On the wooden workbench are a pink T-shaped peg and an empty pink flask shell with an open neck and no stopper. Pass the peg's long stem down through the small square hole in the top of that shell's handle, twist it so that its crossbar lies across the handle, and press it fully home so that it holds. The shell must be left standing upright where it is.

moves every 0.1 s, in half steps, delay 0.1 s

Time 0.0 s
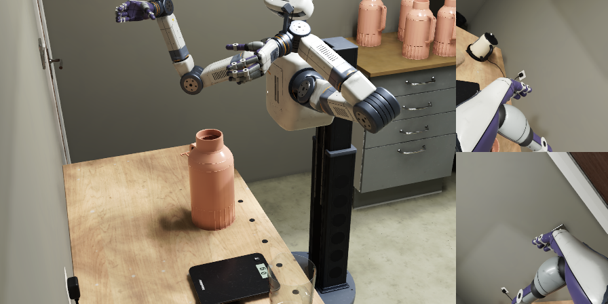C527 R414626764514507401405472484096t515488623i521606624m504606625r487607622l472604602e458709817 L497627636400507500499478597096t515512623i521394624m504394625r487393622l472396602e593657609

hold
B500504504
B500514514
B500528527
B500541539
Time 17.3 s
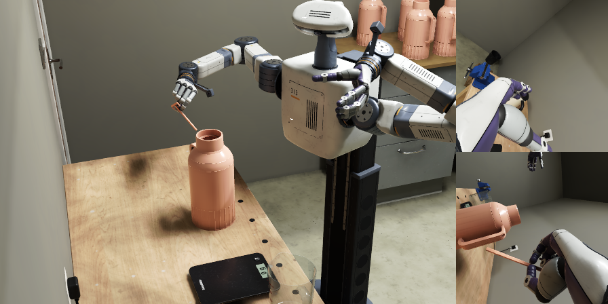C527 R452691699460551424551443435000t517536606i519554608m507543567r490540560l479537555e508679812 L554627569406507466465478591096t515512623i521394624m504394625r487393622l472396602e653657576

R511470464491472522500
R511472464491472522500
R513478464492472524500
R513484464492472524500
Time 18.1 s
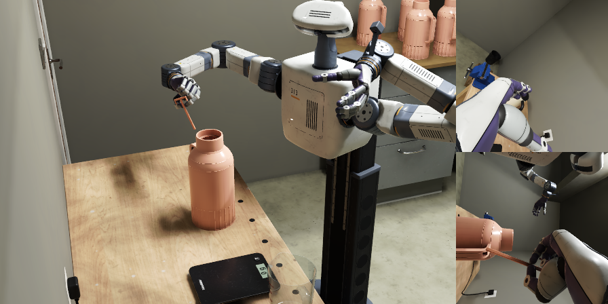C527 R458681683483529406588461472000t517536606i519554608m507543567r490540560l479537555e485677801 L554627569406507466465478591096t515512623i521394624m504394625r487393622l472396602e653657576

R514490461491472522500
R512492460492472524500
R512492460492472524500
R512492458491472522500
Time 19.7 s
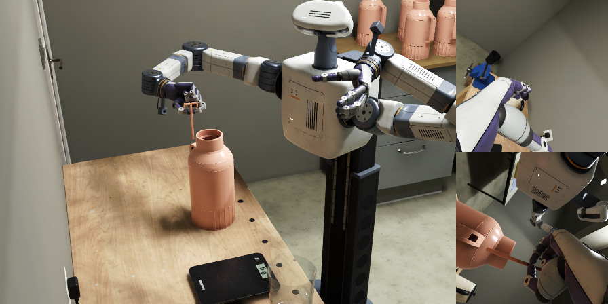C527 R465678663518518403598494517000t517536606i519554608m507543567r490540560l479537555e463671779 L553627569406507466465478591096t515512623i521394624m504394625r487393622l472396602e653657576

R499508506514506502500
R499506504512506500500
R501504504510504500500
R500504502
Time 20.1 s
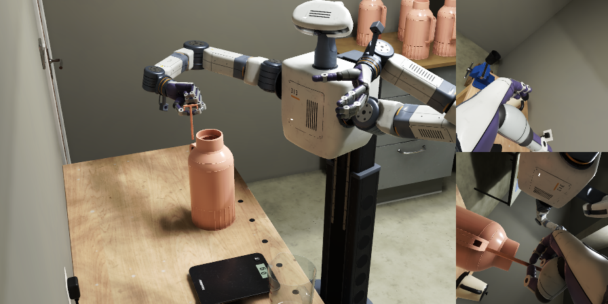C527 R465680664514527405599493512000t517536606i519554608m507543567r490540560l479537555e464670780 L554627569406507466465478591096t515512623i521394624m504394625r487393622l472396602e653657576

hold
hold
hold
R500502500500502500500
R500506502
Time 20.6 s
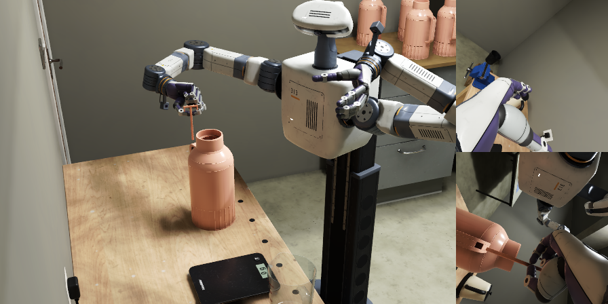C527 R465681664513528405599493512000t517536606i519554608m507543567r490540560l479537555e464670780 L554627569406507466465478591096t515512623i521394624m504394625r487393622l472396602e653657576

R500512502500502500500
R500516500
R500520500500502500500
R500522500
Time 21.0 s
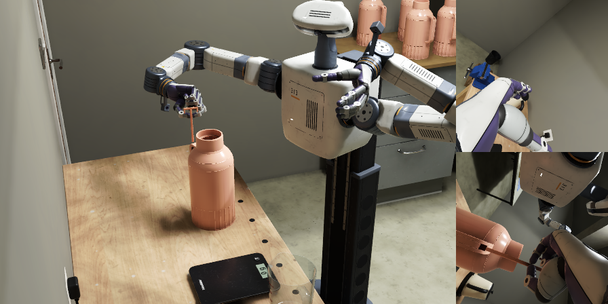C527 R465683664512528405599493510000t517536606i519554608m507543567r490540560l479537555e464671781 L554627569406507466465478591096t515512623i521394624m504394625r487393622l472396602e653657576

R500522500500496500500e497498494
R500524500500492500500e492498489
R498524500500486500500e487496480
R498526500500480500500e482498472
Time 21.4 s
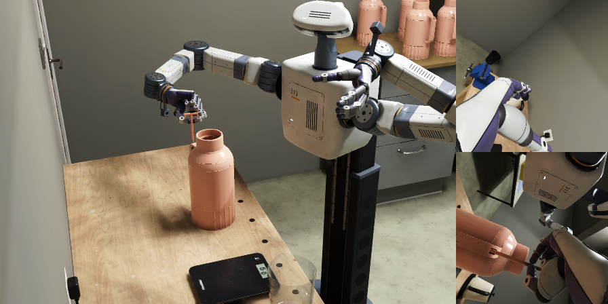C527 R465688665515528405599493514000t517536606i519554608m507543567r490540560l479537555e463671779 L554626569406507466465478591096t515512623i521394624m504394625r487393622l472396602e653657576

R496524499500476500500
R496524499500474500500
R498524498500472500500
R498524500500472500500
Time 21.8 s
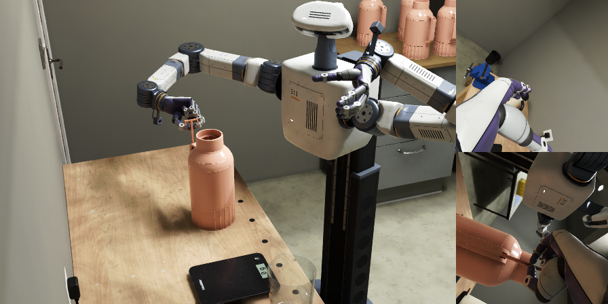C527 R465694665532528410595493532000t517536606i519554608m507543567r490540560l479537555e458671770 L554627569406507466465478591096t515512623i521394624m504394625r487393622l472396602e653657577

R498524500500476500500
R498524498500482500500
R500524498502490500500
R500524500502494500500
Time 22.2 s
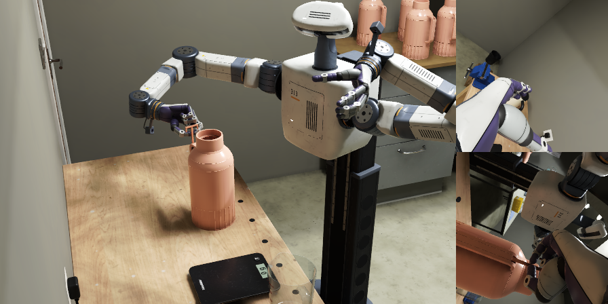C527 R465699665547528416588493547000t517536606i519554608m507543567r490540560l479537555e455672764 L553627569406507466465478591096t515512623i521394624m504394625r487393622l472396602e653657577

R500518502500498502500
R500510500
hold
R500502500
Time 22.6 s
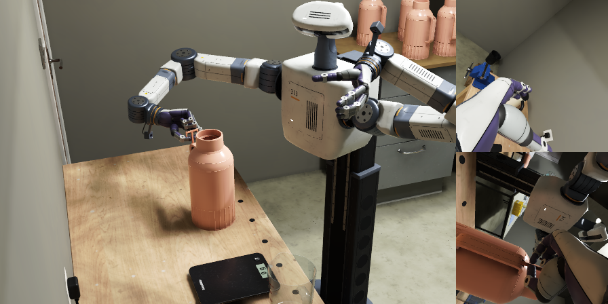C527 R465702665548528417588494548000t517537606i519554608m507543567r490540560l479537555e454673763 L554627569406507466465478591096t515512623i521394624m504394625r487393622l472396602e653657577

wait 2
Rt500502499i500498499l501500501
Rt500501500i500499500l501500500
Rt500499500i500501500l500500499
Rt500496500i500503500l499500500
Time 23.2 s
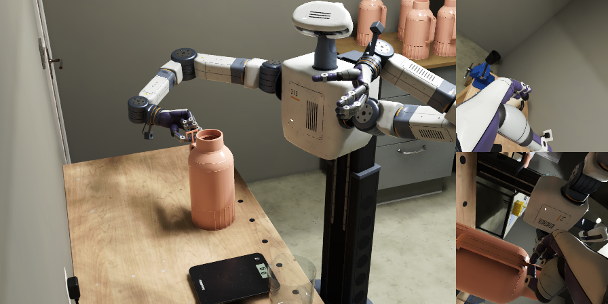C527 R465702665547528417588494548000t517536606i519554608m507543567r490540560l479537555e454673763 L554627569406507466465478591096t515512623i521394624m504394625r487393622l472396602e653657577

Rt500494502i499506500
Rt500497500i499507500m500500502r500500502l500500501
Rl501500502
Rm500500502
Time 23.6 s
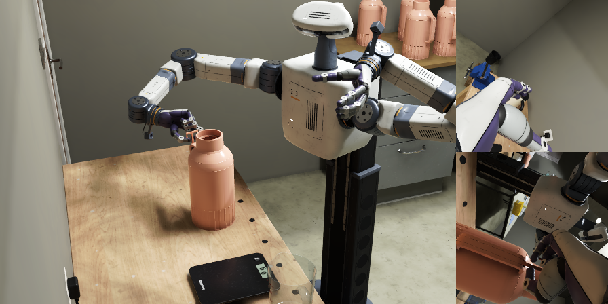C527 R465702665547528417588494548005t517532607i518560608m507543568r490540561l478537556e454673763 L554627569406507466465478591096t515512623i521394624m504394625r487393622l472396602e653657577

Rm500500502r500500502
Rm500500502r500500502l501501501
Rm500500502r500500502
Rm500500502r500500502
Rm500500502r500500502l500501501
R498500502m500500502r500500502
R497498507m500500502
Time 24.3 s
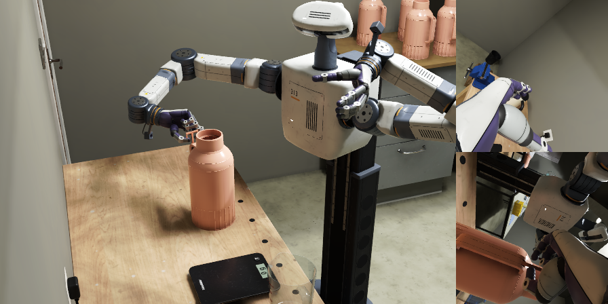C527 R465702665547528417588494548005t517533606i518562608m507543572r490540565l479538558e454673763 L554627569406507466465478591096t515512623i521394624m504394625r487393622l472396602e653657577

R494494511498500498500m500500502l500500501
R492488511496498499500
R491478507492494499500
R494468501488492500500
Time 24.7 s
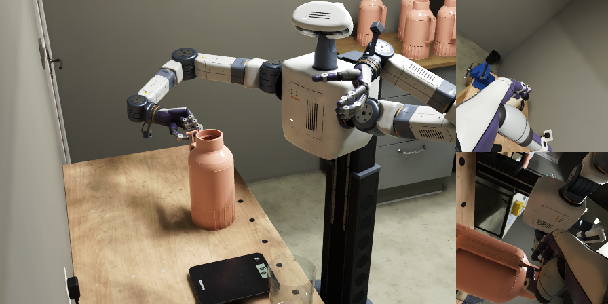C527 R464700667549526417587494549005t517533606i518562608m507543574r490540566l479539559e455673764 L554627569406507466465478591096t515512623i521394624m504394625r487393622l472396602e653657577

R497462496486492498500
R501462492486492498500e496488488
R506470487488494500500
R509480482492496499500
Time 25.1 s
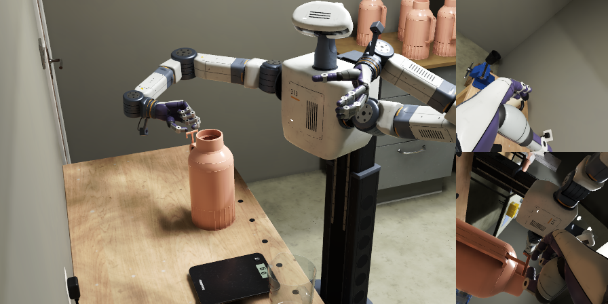C527 R464692666554517417584499554005t517533606i518562608m507543574r490540566l479539559e454671761 L554627569406507466465478591096t515512623i521394624m504394625r487393622l472396602e653657577

R511492482
R508498487
R505500493
hold
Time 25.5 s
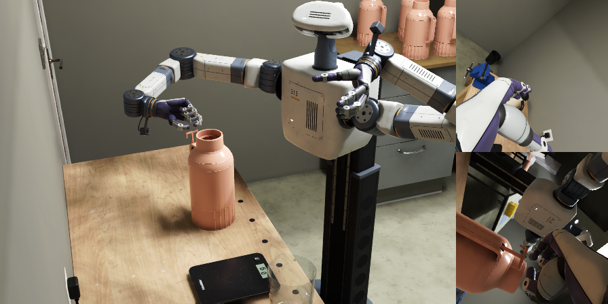C527 R466690663555515418583500555005t517533606i518562608m507543574r490540566l479539559e453671760 L554627569406507466465478591096t515512623i521394624m504394625r487393622l472396602e653657577

hold
hold
R498502500
R498506500
R498510500
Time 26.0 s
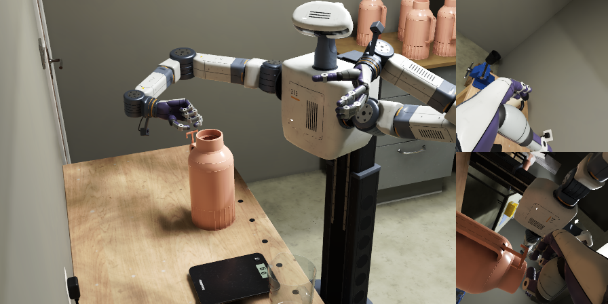C527 R466691663555515418583500555005t517533606i518562608m507543574r490540566l479539559e453671760 L554627569406507466465478591096t515512623i521394624m504394625r487393622l472396602e653657577

R498514500498500500500
R500518500
R500520500
R500522500
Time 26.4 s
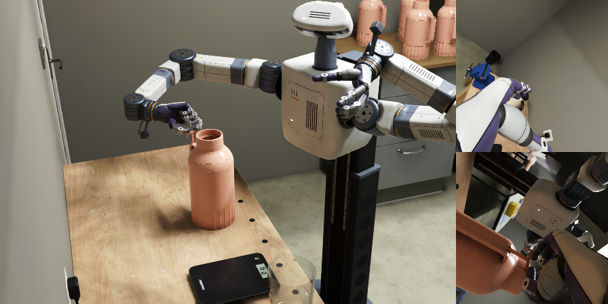C527 R466694663555514417583500555005t517533606i518562608m507543574r490540566l479539559e453673759 L554627569406507466465478591096t515512623i521394624m504394625r487393622l472396602e653657577

R500524500t501500500
R500526500
R498530498
R497532496t502500501
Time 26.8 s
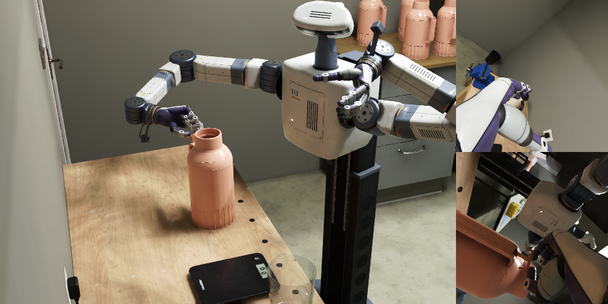C527 R466698663555514417583501555005t516533606i518562608m507543574r490540566l479539559e453674759 L554627569406507466465478591096t515512623i521394624m504394625r487393622l472396602e653657576

R500530498t503500501i500499500
R500528498
R500526498
R500522498t503499500
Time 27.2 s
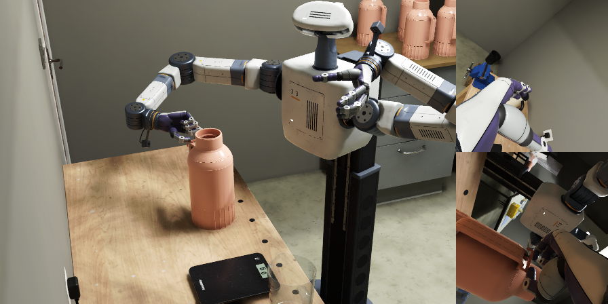C527 R466702663555514418583501555005t517533607i518562608m507543574r490540566l479539559e452676758 L554627569406507466465478591096t515512623i521394624m504394625r487393622l472396602e653657576

R500518500
R498518500
Ri500499499
R498514498t504500501
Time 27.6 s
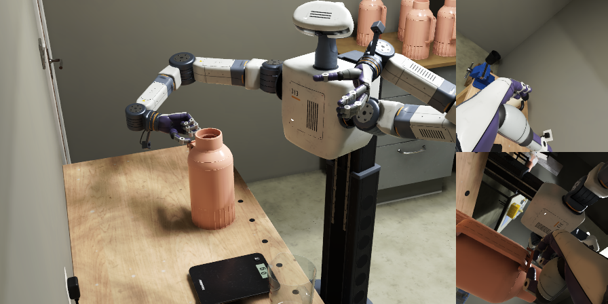C527 R466702663555514418583501555005t516532606i518562608m507543574r490540566l479539559e452676758 L554627569406507466465478591096t515512623i521394624m504394625r487393622l472396602e653657576

R498512498
R498506498
R498500498t504500501i500498500
R498494500t504500500
R498490502t504500500
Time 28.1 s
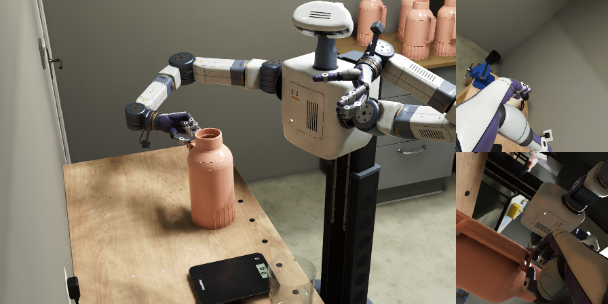C527 R466702663555515418583500555005t518532607i518561607m507543574r490540566l479539559e453676759 L554627569406507466465478591096t515512623i521394624m504394625r487393622l472396602e653657577

R499490504i500500501
R498492502t501500500i500501500
Rt498500500i500501500
R500498500t497500500
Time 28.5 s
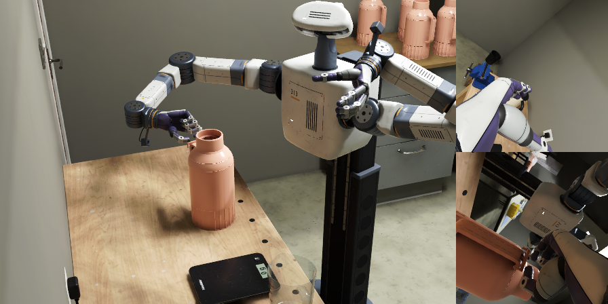C527 R465700663555515417583500555004t521532607i518561608m507543574r490540566l479539559e453675759 L554627569406507466465478591096t515512623i521394624m504394625r487393622l472396602e653657577

Rt497500500
hold
Rt499494500i499506500
R497502505495500497500t499491500i499509500
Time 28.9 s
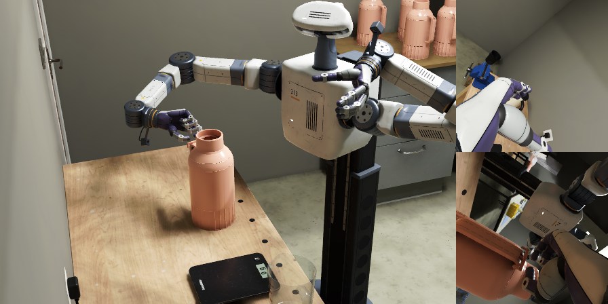C527 R465700663555515418583500555005t518532607i518561608m507543574r490540566l479539559e453675759 L554627569406507466465478591096t515512623i521394624m504394625r487393622l472396602e653657577

R493504509491500493500
R490512516486500490500e501510504
R490520516484500488500
R492534513489500492500
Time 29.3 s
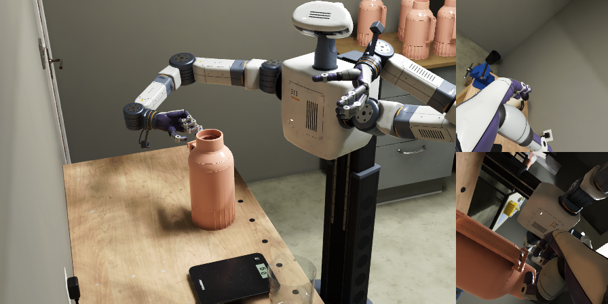C527 R464701666555505417583500555018t517524607i517570608m507543574r490540566l479539559e453678760 L554627569406507466465478591096t515512623i521394624m504394625r487393622l472396602e653657577

R497542507493500497500
R502538498498500498500
R507528491
R510514484
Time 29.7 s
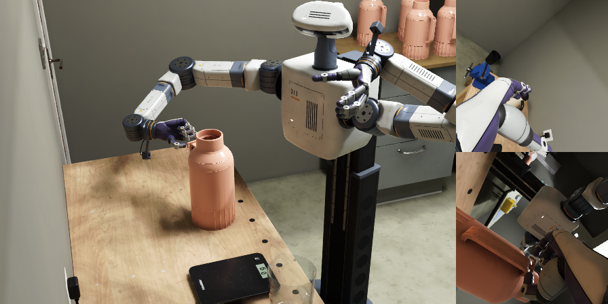C527 R464709666555500417583500555018t517524607i517570608m507543574r490540566l479539559e453681759 L553627569406507466465478591096t515512623i521394624m504394625r487393622l472396602e653657577

R511504482
R510496484
R507492491
R503492495
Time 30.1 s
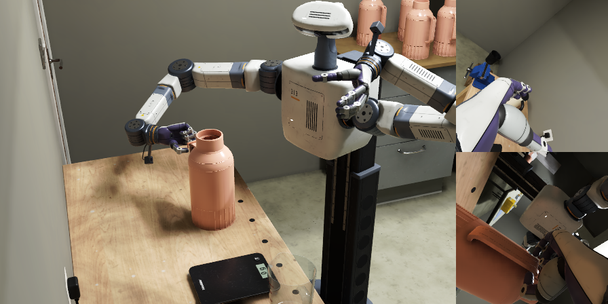C527 R466709663555500417583500555018t517524607i517570608m507543574r490540566l479539559e452682757 L554627569406507466465478591096t515512623i521394624m504394625r487393622l472396602e653657577

R502496498
hold
R500498500
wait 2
R500502500t499500500i499500500
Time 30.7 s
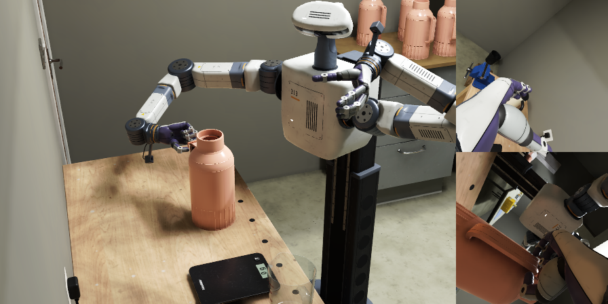C527 R466708663555500417583500555018t517524607i517570608m507543574r490540566l479539559e452681757 L554627569406507466465478591096t515512623i521394624m504394625r487393622l472396602e653657577

R498504502
R497506507t499500499
R492508511
R487504520
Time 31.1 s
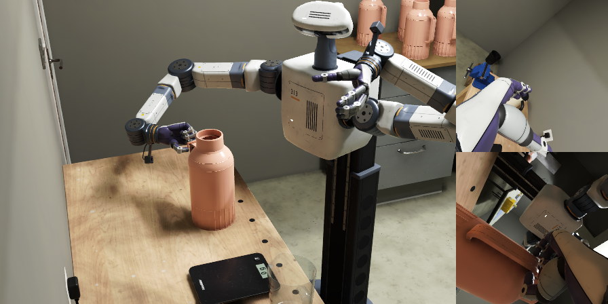C527 R465710664555500417583500555018t516524606i517570608m507543574r490540566l479539559e452682758 L554627569406507466465478591096t515512623i521394624m504394625r487393622l472396602e653657577

R480498529
R472486543t500500501
R464474554e508482525
R457462563
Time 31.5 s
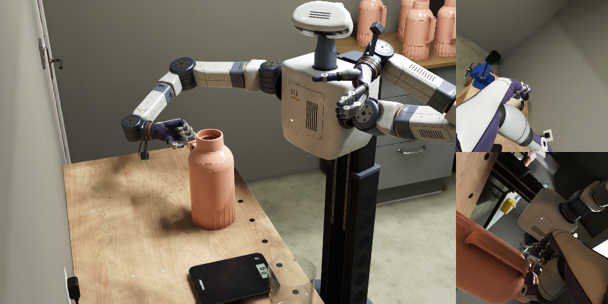C527 R459707673555500417583500555018t516524606i517570608m507543574r490540566l479539559e454680762 L553627569406507466465478591096t515512623i521394624m504394625r487393622l472396602e653657576

R456456566
R464462554
R477474536
R488488516
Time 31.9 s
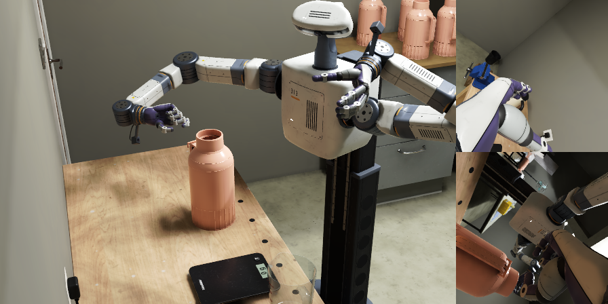C527 R452699684555500417583500555018t516524607i517570608m507543574r490540566l479539559e456678768 L554627569406507466465478591096t515512623i521394624m504394625r487393622l472396602e653657576

hold
hold
hold
hold
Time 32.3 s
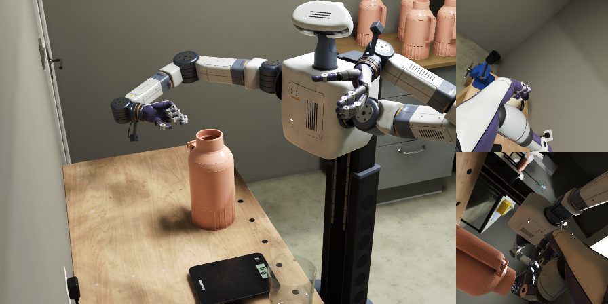C527 R451699685555500417583500555018t516524607i517570608m507543574r490540566l479539559e456678768 L554627569406507466465478591096t515512623i521394624m504394625r487393622l472396602e653657576

hold
hold
R500500500
hold
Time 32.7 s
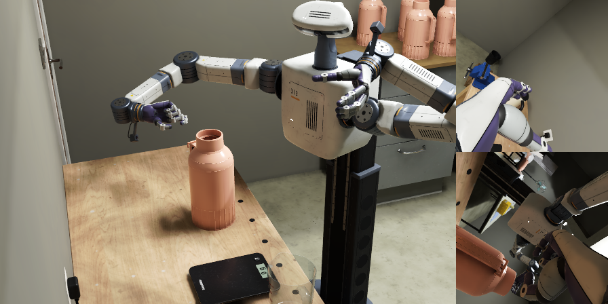C527 R451699685555500417583500555018t516524607i517570608m507543574r490540566l479539559e456678768 L554627569406507466465478591096t515512623i521394624m504394625r487393622l472396602e653657576

hold
hold
hold
hold
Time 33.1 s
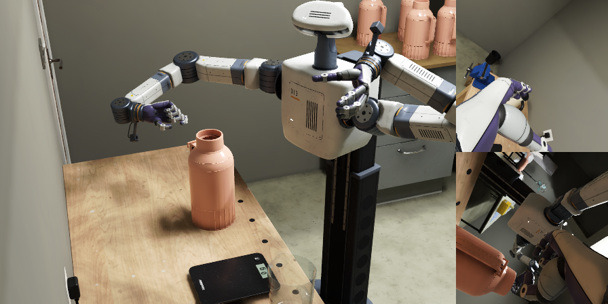C527 R451699685555500417583500555018t516524607i517570608m507543574r490540566l479539559e456678768 L554627569406507466465478591096t515512623i521394624m504394625r487393622l472396602e653657576

done
